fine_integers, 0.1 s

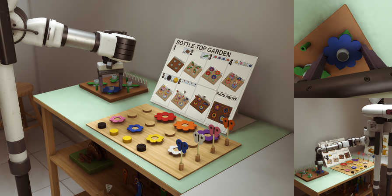R 764 90 40, 1 -1 -100, -82 57 -1, 78. Base. Camera -360 -993 601, 73 57 -37, 61 -79 0
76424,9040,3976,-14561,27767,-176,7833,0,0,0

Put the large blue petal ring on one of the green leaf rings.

76426,9040,3996,-14562,27764,-176,9333,-7,-11,0
